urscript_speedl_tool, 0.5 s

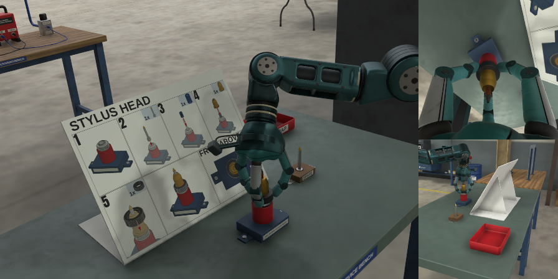R 69 503 784, 0 100 1, 29 -1 96, 39, tips 0 -28 152, 24 14 151, -24 14 152. Camera 1448, -3 43 90, 100 8 0

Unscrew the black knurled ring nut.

speedl(in_tool([0.001, 0.000, 0.000, -0.01, 0.01, 0.72]), a=5)
rq_move(154)
set_thumb([0.000, -0.031, 0.007])
set_index([0.032, 0.018, 0.008])
set_middle([-0.033, 0.018, 0.009])
